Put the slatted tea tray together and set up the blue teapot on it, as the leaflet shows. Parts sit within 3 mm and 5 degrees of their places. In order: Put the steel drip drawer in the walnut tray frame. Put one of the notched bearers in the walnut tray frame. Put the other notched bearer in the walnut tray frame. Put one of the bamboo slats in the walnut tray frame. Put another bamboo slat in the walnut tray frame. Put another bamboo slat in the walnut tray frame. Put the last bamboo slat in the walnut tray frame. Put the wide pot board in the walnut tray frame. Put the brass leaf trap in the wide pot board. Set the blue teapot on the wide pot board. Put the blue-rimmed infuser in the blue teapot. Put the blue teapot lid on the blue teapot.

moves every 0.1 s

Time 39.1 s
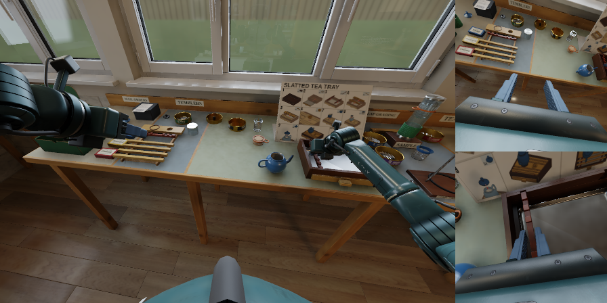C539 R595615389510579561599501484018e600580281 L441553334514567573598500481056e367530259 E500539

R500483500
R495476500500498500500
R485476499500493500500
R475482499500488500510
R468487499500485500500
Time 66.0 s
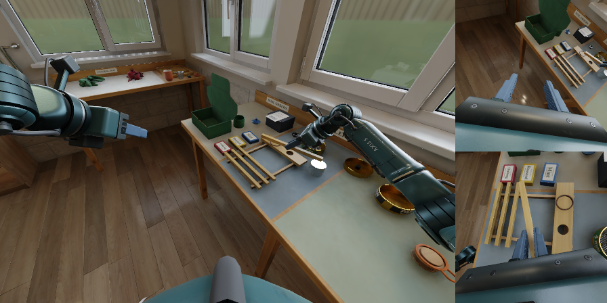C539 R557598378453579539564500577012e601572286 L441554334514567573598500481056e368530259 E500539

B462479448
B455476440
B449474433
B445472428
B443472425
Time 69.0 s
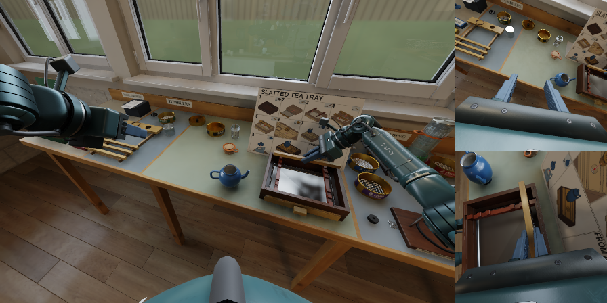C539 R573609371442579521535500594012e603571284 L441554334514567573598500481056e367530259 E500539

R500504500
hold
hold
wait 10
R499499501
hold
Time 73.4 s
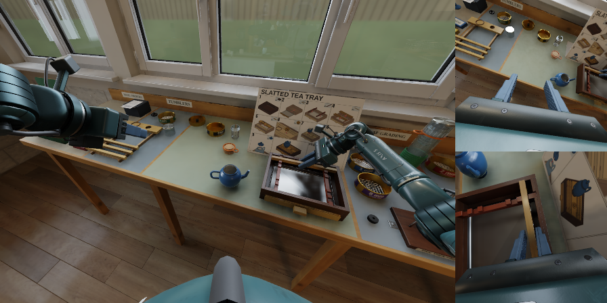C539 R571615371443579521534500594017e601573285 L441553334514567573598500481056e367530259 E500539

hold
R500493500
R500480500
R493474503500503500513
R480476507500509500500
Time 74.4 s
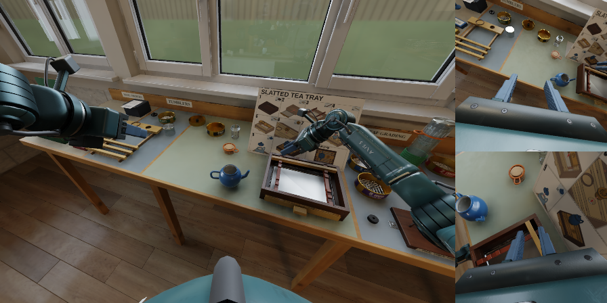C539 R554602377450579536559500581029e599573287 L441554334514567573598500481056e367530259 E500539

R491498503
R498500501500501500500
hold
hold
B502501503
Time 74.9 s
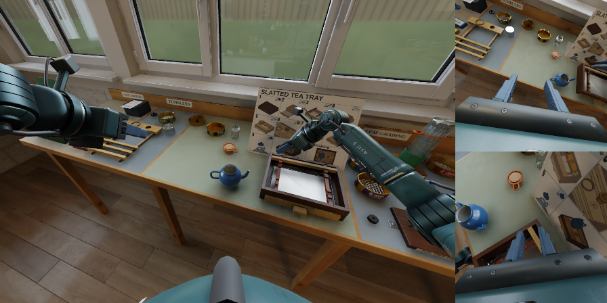C539 R550601379452579539564500577029e599573287 L441554334514567573598500481056e367530259 E500539

B508504511
B516509523
B523514535
B530518546
B536521556
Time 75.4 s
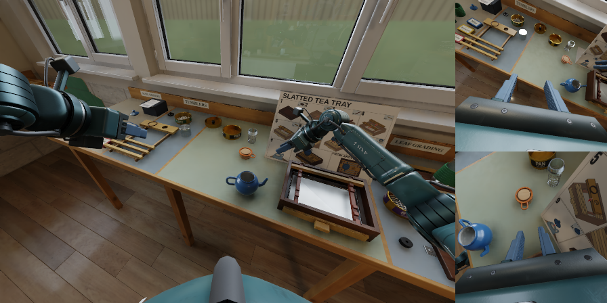C539 R550601379452579539564500577029e598573287 L441553334514567573598500481056e367530259 E500539

B542525564
B545528570
B547529573
B549530576
B549530576
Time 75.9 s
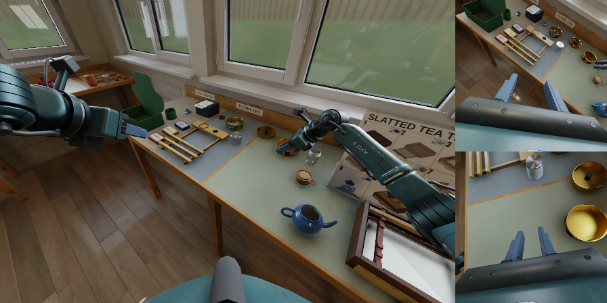C539 R550601379452579539564500577029e598573287 L441553334514567573598500481056e367530259 E500539

B547530574
B545528570
B541525564
B536522557
B531518548
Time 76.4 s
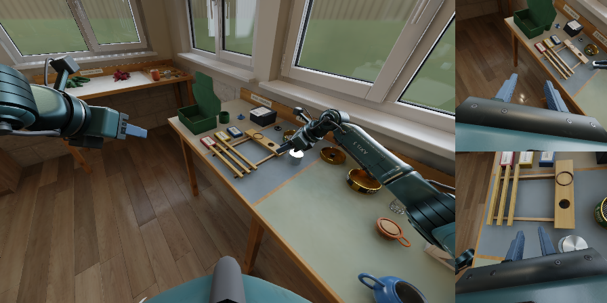C539 R550601379452579539564501577029e596573291 L441554334514567573598500481056e366530258 E500539

B524514537
B517510525
B509505514
hold
hold
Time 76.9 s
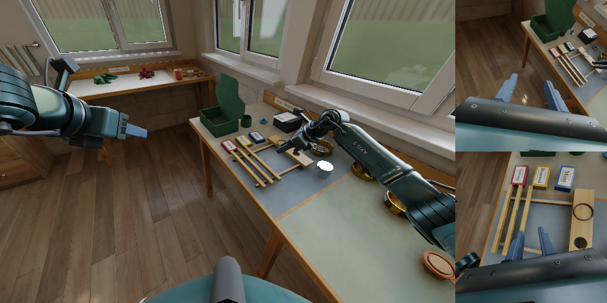C539 R550601379453579539564500577029e599573287 L441554334514567573598500481056e368530259 E500539

hold
hold
hold
R491502504500505500500
R481503508500511500500
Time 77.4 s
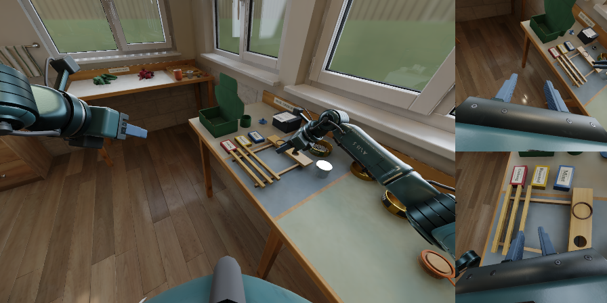C539 R550601379453579540565500576029e598573288 L441554334514567573598500481056e367530259 E500539

R475505510500515500500
R473508511501517500500
R472512511501517499500
R475516510500516499500
R484519506500510500500
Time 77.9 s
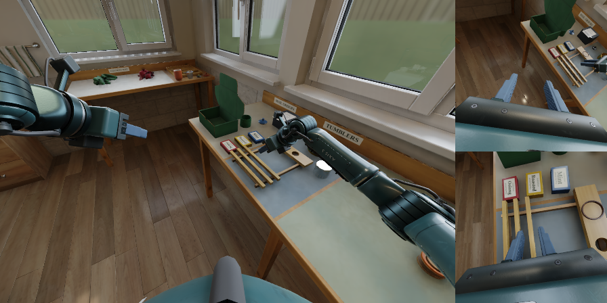C539 R535607385468579552585500552029e588577292 L441554334514567573598500481056e367530259 E500539

R493520502500504500500
R499513501
R500504500
hold
hold
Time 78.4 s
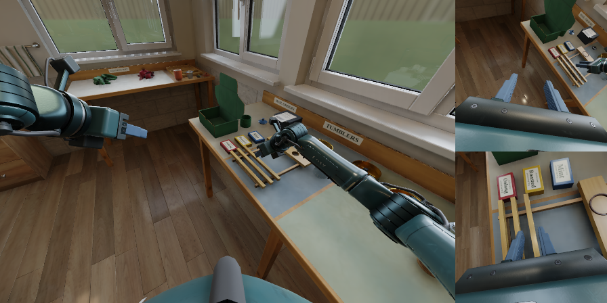C539 R533613386470579553587500549029e586579292 L441554334514567573598500481056e367530259 E500539

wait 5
R501500500
R501500499
hold
hold
hold
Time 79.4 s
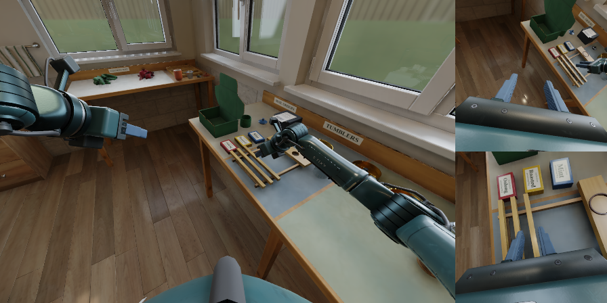C539 R533613385470579553587500549029e587579292 L441554334514567573598500481056e367530259 E500539

R500510501500501501500
R499519501
R499520500
R499516500501500500500
R500514500
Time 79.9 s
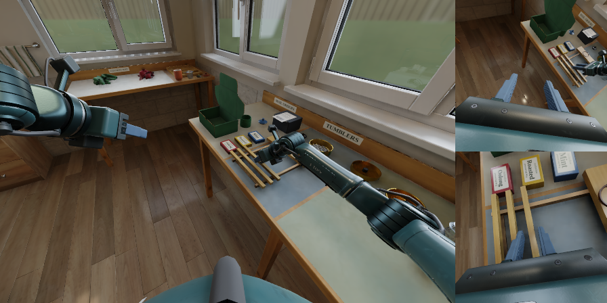C539 R533621386470578554588500548029e585582290 L441554334514567573598500481056e367530259 E500539

R500513500
hold
R500502500
hold
R500500500500500500471
hold
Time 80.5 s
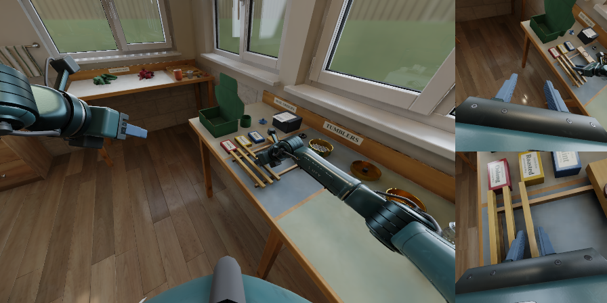C539 R533624386470578554588500548023e585583290 L441554334514567573598500481056e367530259 E500539

hold
hold
hold
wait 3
R500489500
R501478499
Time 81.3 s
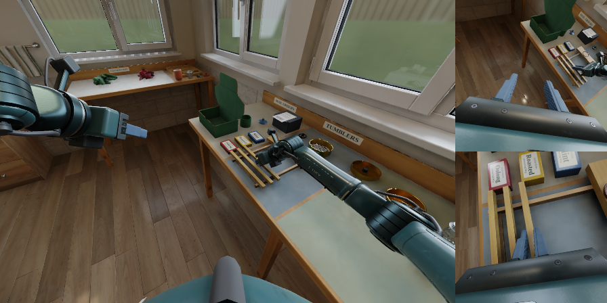C539 R533622386470578554588500548012e585582290 L441554334514567573598500481056e367530259 E500539

R503471497500498500500
R505470494500496500500
R510471487500493500500
R515474481499490500500
R520479475499487500500
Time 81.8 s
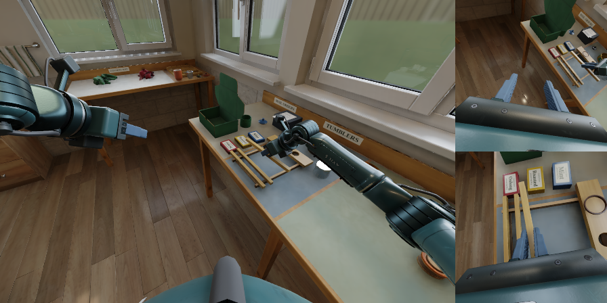C539 R537607380465579551582500557012e594577288 L441554334514567573598500481056e367530259 E500539

R522483471500485500500
R524488469500484500500
R524490469499483501500
R523493470499484501500
R522494472500485500500
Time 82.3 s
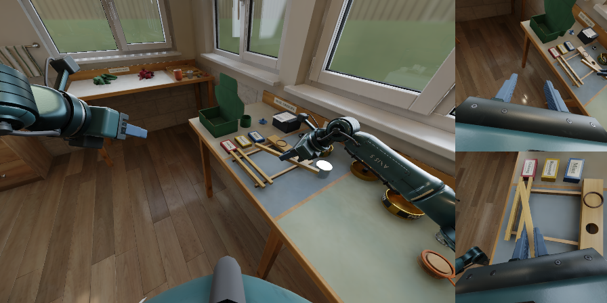C539 R550599364451578539562500578012e609573277 L441554334514567573598500481056e367530259 E500539

R518496477499488500500
R512497484499492500500
R506499492500496500500
R502500498500498500500
hold
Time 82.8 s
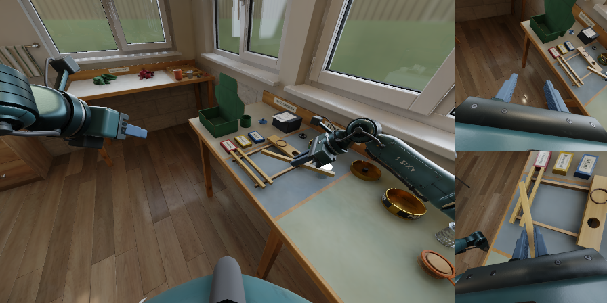C539 R556598356447578532551500586012e614571272 L441554334514567573598500481056e367530259 E500539

hold
B499500499
B495498493
B487495483
B476492470
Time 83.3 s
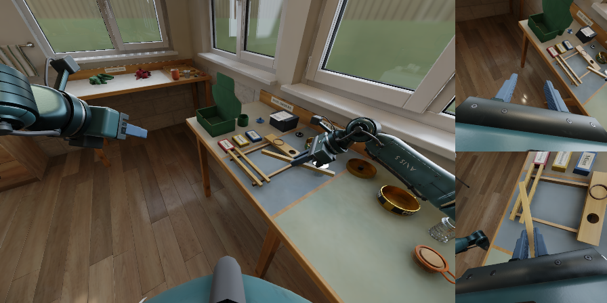C539 R556598356447579531551500586012e614571271 L441554334514567573598500481056e368530258 E500539

B467489458
B459486448
B453485440
B447484433
B443483428
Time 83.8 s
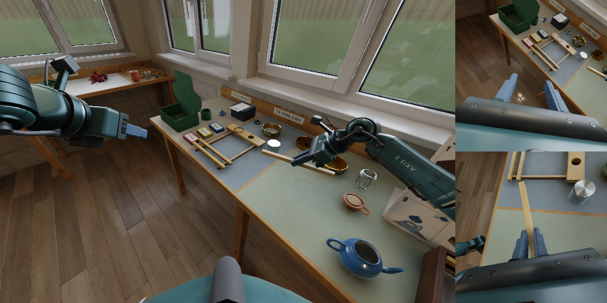C539 R555598356447579531551500586012e614571272 L441554334514567573598500481056e367530259 E500539

B441482425
B441482425
B442483426
B445484429
B449485435
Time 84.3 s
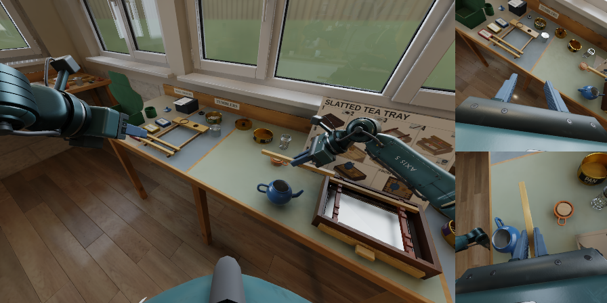C539 R555598357447578532551500586012e614571272 L441553334514567573598500481056e367530259 E500539

B455486443
B462487452
B471490463
B480493474
B490497486
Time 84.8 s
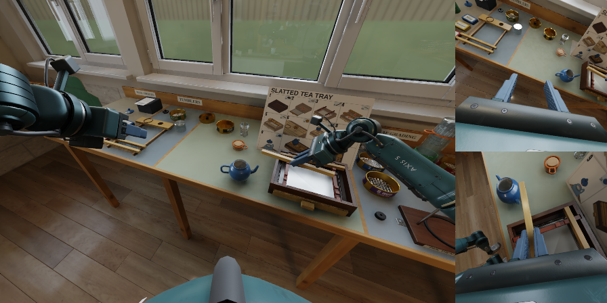C539 R555598357447578532551500586012e613571272 L441553334514567573598500481056e367530259 E500539

hold
hold
hold
hold
hold
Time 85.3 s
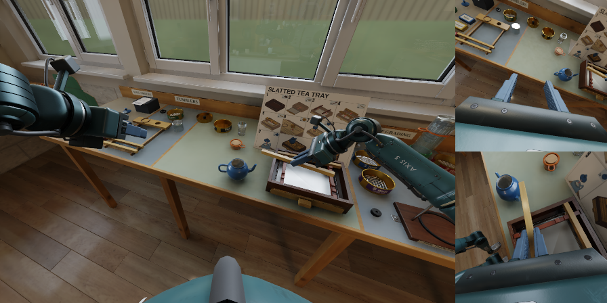C539 R555598356447579531551500586012e614571272 L441553334514567573598500481056e367530259 E500539

hold
R509505489500496500500
R519511478500492500500
R524515473500491500500
R523518473499491500500
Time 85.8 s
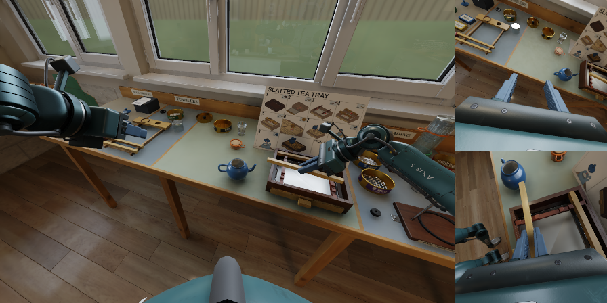C539 R562602349444579527543499590012e618570265 L441553334514567573598500481056e367530259 E500539

R515520481499493500500
R507518492
R503511498500499500500
R501504499
hold
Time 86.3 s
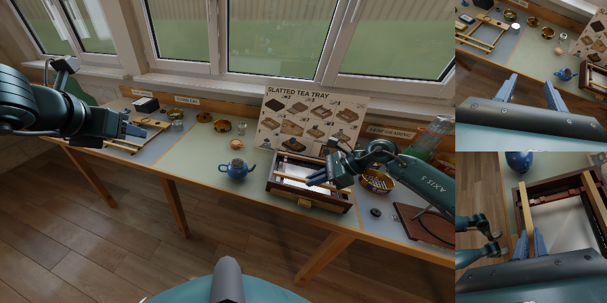C539 R566609344443579523537500593012e621570260 L441554334514567573598500481056e367530259 E500539

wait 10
R499500501
hold
hold
hold
R500500501
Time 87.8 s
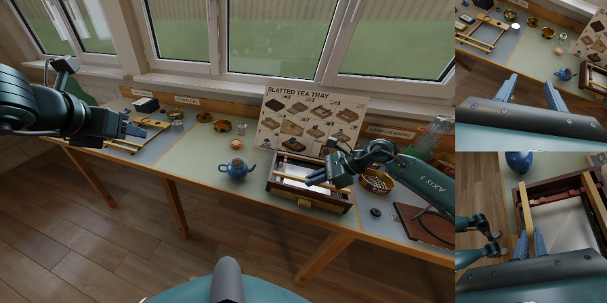C539 R566609344443579523537500593012e620570260 L441554334514567573598500481056e367530259 E500539

R500502501501500500500
R500505501
R500508500
R500510500
R500509500
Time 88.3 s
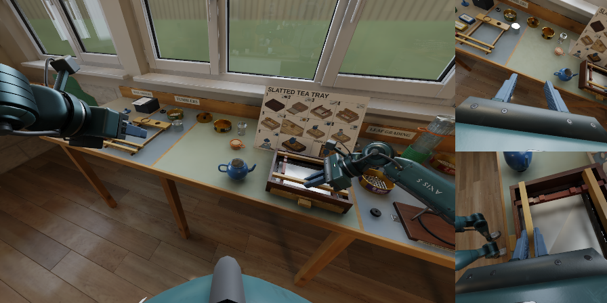C539 R566612344442578523537499593012e620571260 L441554334514567573598500481056e367530259 E500539

R501506501
R501505502
R500503499
R500503497
R500504499
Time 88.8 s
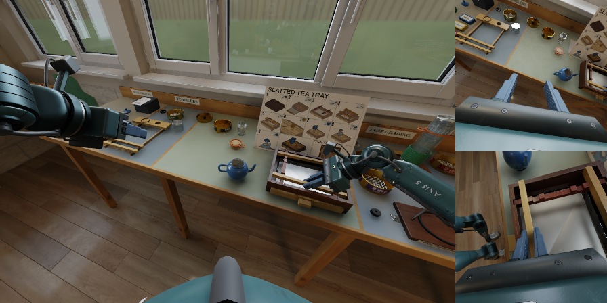C539 R566614344442578524537499593012e620572259 L441554334514567573598500481056e367530259 E500539

R501504501
R501505501
R500505500
hold
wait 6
R500499499
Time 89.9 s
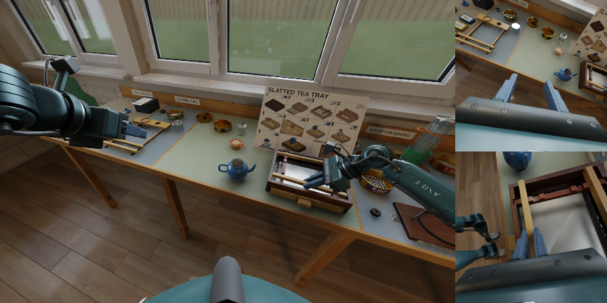C539 R566614344442578524537499593012e620572260 L441554334514567573598500481056e368530259 E500539

R500493500
R500488500
R500487500
R500492500
R500497500
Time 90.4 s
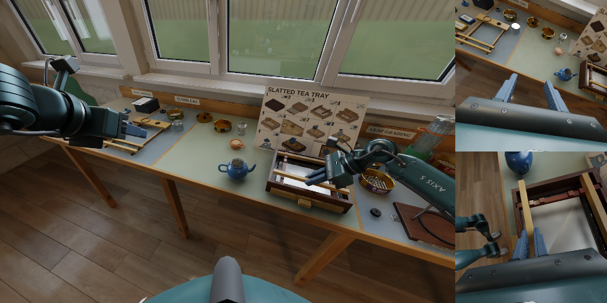C539 R566609344443579523537499593012e620570260 L441553334514567573598500481056e367530259 E500539

hold
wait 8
R501500499500500498500
R502501499500500496500
R501504499500500496500
R500506499
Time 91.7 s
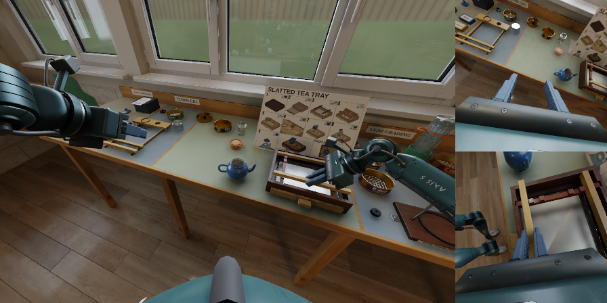C539 R567609344446581523537498593012e621570260 L441554334514567573598500481056e367530259 E500539

R500506500
R500506500
R500506500
R500505500
R500503500
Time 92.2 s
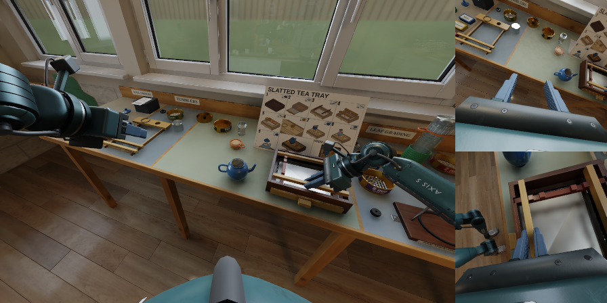C539 R566613344446581523537497593012e620571260 L441554334514567573598500481056e367530259 E500539

hold
hold
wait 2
R500501500
hold
R500501500
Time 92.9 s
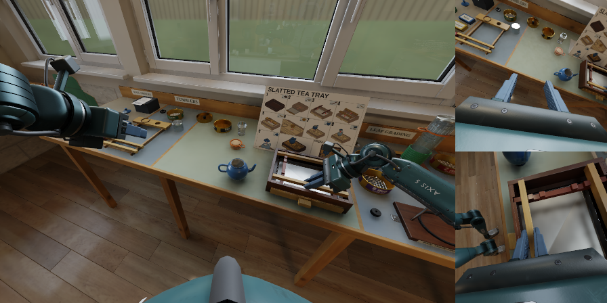C539 R566613344446581523537497593012e620571260 L441554334514567573598500481056e367530259 E500539

R501501501
R501501502
hold
hold
R500501499
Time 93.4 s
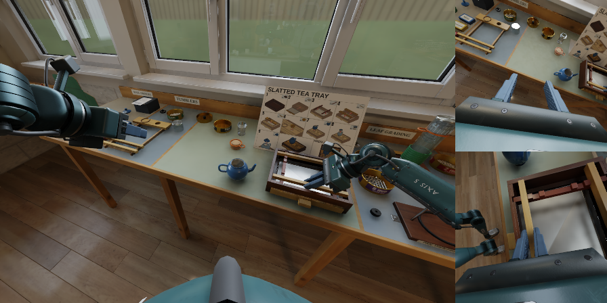C539 R567614344446581523536498593012e620571260 L441553334514567573598500481056e367530259 E500539

R499501496
hold
hold
R500501501
R501501503
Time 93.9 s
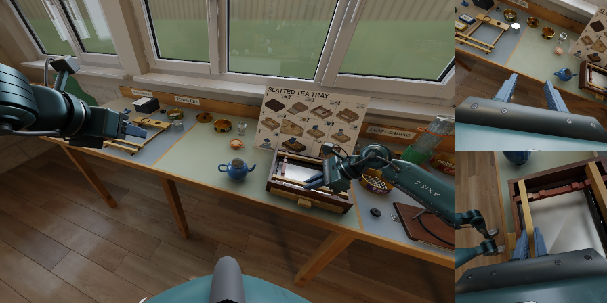C539 R566614344446581523537497593012e620571260 L441554334514567573598500481056e367530259 E500539

R501501502
R500501500
hold
hold
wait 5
R500500499500500500510
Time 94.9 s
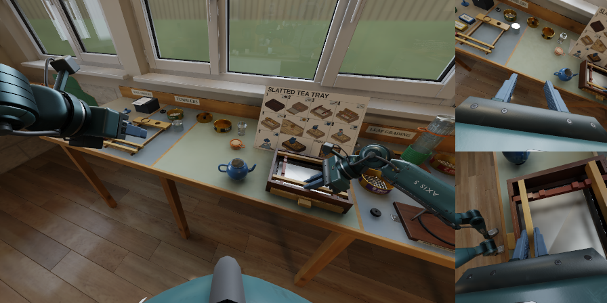C539 R567615344446581523537497593012e620571260 L441554334514567573598500481056e367530259 E500539

R500500499500500500504
R500500500
hold
R500494500
R500485500
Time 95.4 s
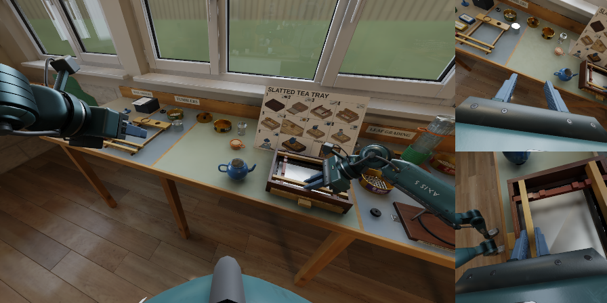C539 R567614344446581523537498593016e620571260 L441554334514567573598500481056e367530259 E500539

R497478504500502500500
R490478511500505501500
R483483519500508501513
R477488525500511500500
R473491529500513500500
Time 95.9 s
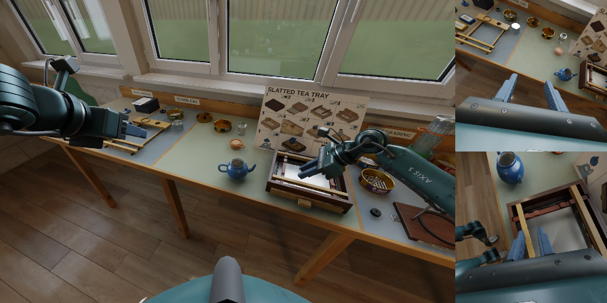C539 R560604351449581529547498588029e617571267 L441554334514567573598500481056e367530259 E500539

R472493531500514501500
R474495529500513501500
R478497524501511501500
R486498516501507500500
R494499507
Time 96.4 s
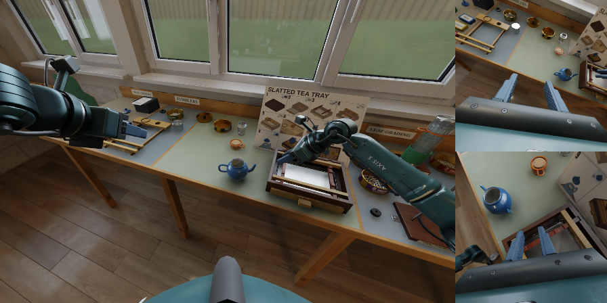C539 R548602364454580539564499577029e607574279 L441554334514567573598500481056e368530259 E500539

hold
R500500500
hold
B502501503
B509504512
B517509524
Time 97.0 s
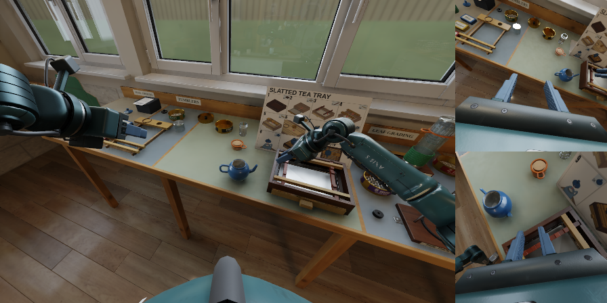C539 R547601366455580540565498576029e606574280 L441553334514567573598500481056e367530259 E500539

B526514536
B533518547
B540522557
B545526565
B549528570
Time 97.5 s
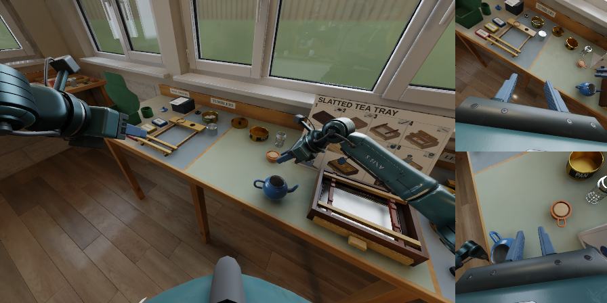C539 R547601365455580540565499576029e606574279 L441553334514567573598500481056e367530259 E500539

B551529574
B552530576
B552530575
B550529572
B546527567
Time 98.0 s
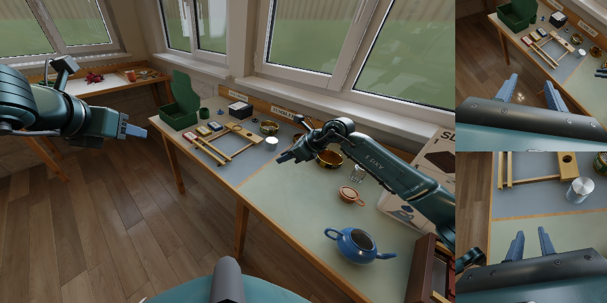C539 R547602365455580540565499576029e607574279 L441554334514567573598500481056e367530259 E500539

B541524560
B536520552
B529515541
B521511530
B512507518
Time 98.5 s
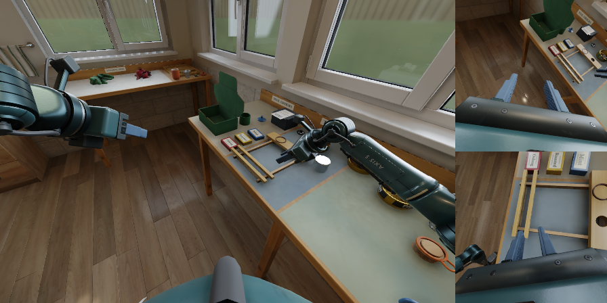C539 R547602365455580539565499576029e607574279 L441554334514567573598500481056e368530258 E500539

hold
hold
hold
hold
hold
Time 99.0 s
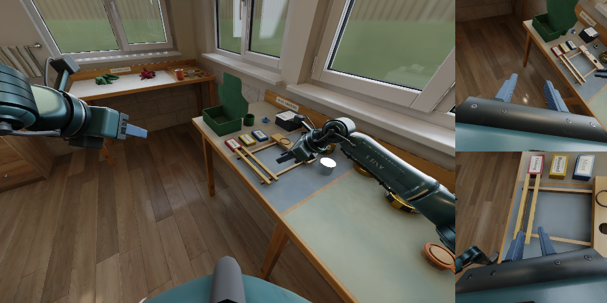C539 R547601365455580540565499576029e607574279 L441554334514567573598500481056e367530259 E500539

hold
hold
R491501510500505500500
R481503521500511501500
R475505529501515501500
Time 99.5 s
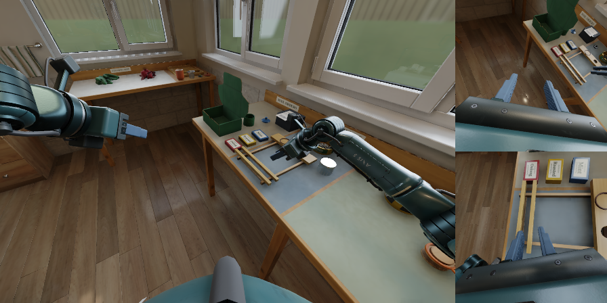C539 R542602371459580544573499569029e603574282 L441554334514567573598500481056e367530259 E500539

R474508532501517501500
R474511531501516501500
R476515527501514500500
R485518517501509500500
R494520507500504500500
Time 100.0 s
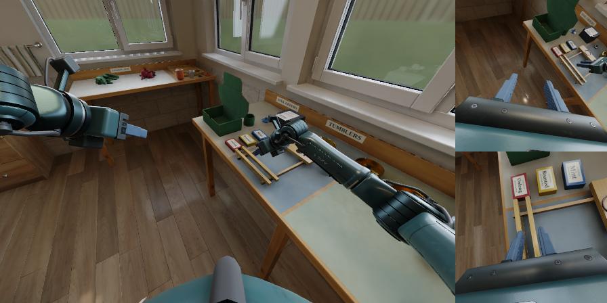C539 R531610384469579553586500550029e587577292 L441554334514567573598500481056e368530259 E500539

R500514502
hold
hold
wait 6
R500500499
hold
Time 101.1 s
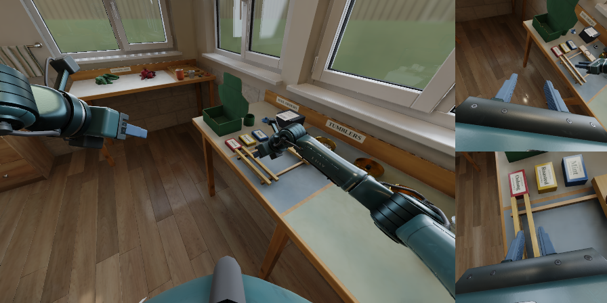C539 R531613384469579553587500550029e586579292 L441554334514567573598500481056e367530259 E500539

hold
hold
R500510501500501500500
R500519502
R499520501
R499516500501500501500
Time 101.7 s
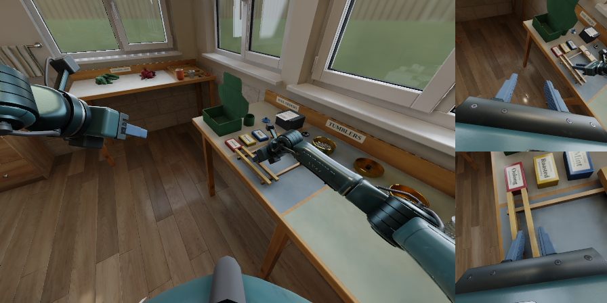C539 R531619385470579553587500549029e585581291 L441554334514567573598500481056e367530259 E500539

R500514500
R501513500500500500500
R500508500
hold
hold
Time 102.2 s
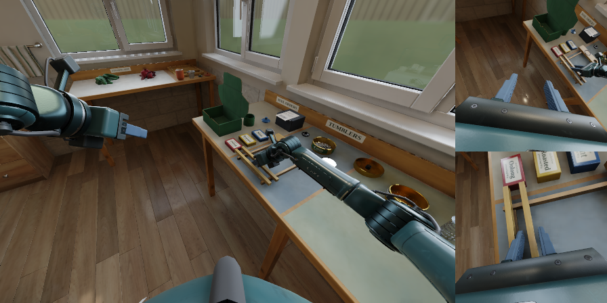C539 R531624385469578554587500549029e584583290 L441554334514567573598500481056e367530259 E500539

R500500500500500500471
hold
hold
hold
hold
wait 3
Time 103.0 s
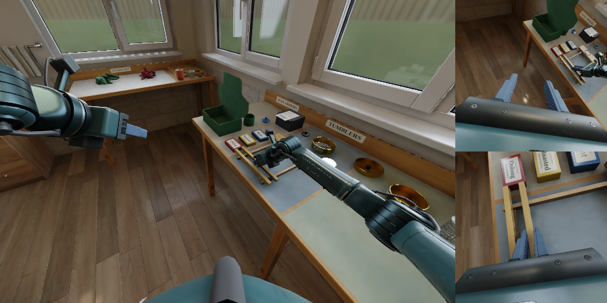C539 R531624385469578554587500549012e584583290 L441554334514567573598500481056e367530259 E500539

R500487500
R501473500
R506466498500497500500
R512467494500494500500
R520469490500490500500
